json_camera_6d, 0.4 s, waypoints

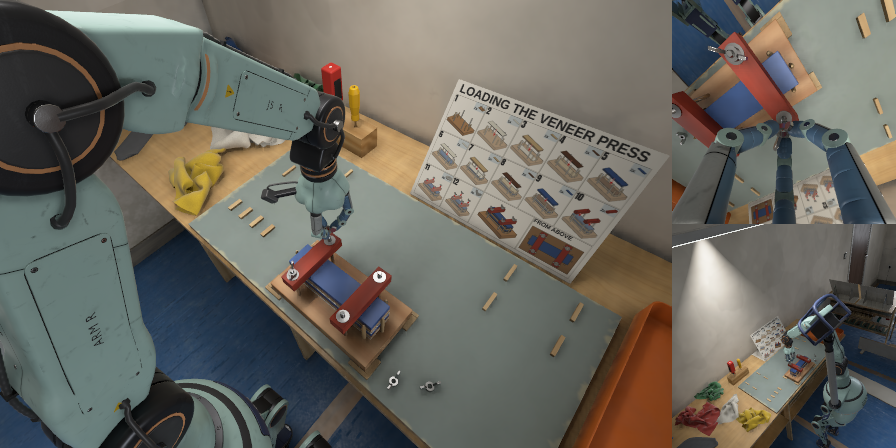R -17 5 705, 7 62 78, 30 -76 57, 11, tips 0 -15 147, 12 7 146, -11 7 147. Base. Camera 741, -7 -61 -79
{"arm": {"position": [-0.017, 0.005, 0.705], "rotation": [-0.950, -0.198, 0.241, 0.304, -0.762, 0.572], "gripper": 0.011, "thumb": [0.000, -0.015, 0.147], "index": [0.012, 0.007, 0.146], "middle": [-0.011, 0.007, 0.147]}, "base": [0.000, 0.000, 0.000]}

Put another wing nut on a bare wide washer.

{"arm": {"position": [-0.014, 0.014, 0.719], "rotation": [-0.947, -0.197, 0.255, 0.314, -0.745, 0.588], "gripper": 0.000, "thumb": [0.000, -0.008, 0.144], "index": [0.005, 0.001, 0.143], "middle": [-0.004, 0.001, 0.143]}, "base": [0.000, 0.000, 0.000]}
